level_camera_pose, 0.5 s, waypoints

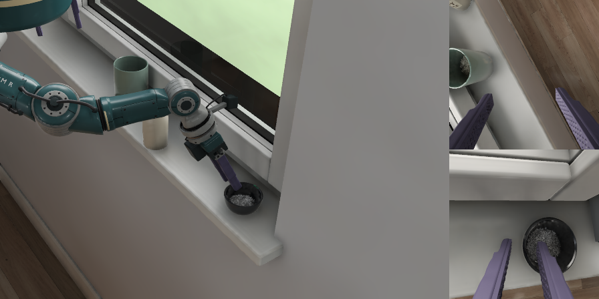R 70 797 984, 46 88 7, 47 -17 -86, 32. L -344 650 1336, 20 97 -13, -96 17 -24, 80. Camera 843, 4 59 81, 100 -7 0
R517699496546588507547483414032 L414663584520597487404517476080

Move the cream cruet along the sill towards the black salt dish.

R499693504550584522555489417080
